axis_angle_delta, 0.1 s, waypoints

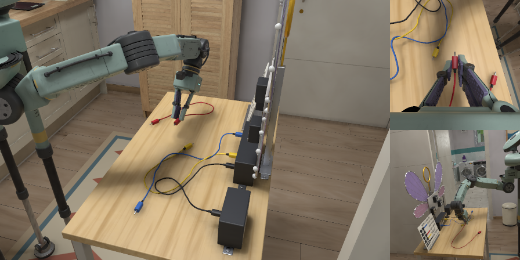R 509 404 85, 1 -59 -81, -100 -3 0, 13. Base. Camera 1003 -451 675, -37 74 -55, 89 45 1

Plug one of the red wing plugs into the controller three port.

position: 2.1 -0.6 1.1; rotation: -0.02 0.00 1.00 12.5; gripper: 0.0
base: -0.1 0.0 0.0
